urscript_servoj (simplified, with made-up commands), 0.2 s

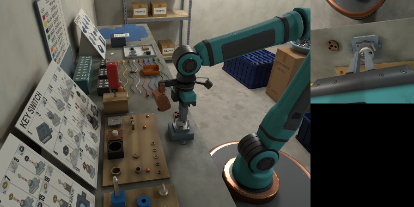R joints 16 -22 128 0 74 -8, 403 -101 72, 0 0 -100, 15 99 0, 14. Camera 791 529 596, -34 -77 -54, -91 41 -1
servoj([0.2859, -0.3923, 2.2330, -0.0012, 1.2971, -0.1394])
rq_move(224)

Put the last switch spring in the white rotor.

servoj([0.2970, -0.3769, 2.1811, -0.0012, 1.3342, -0.1462])
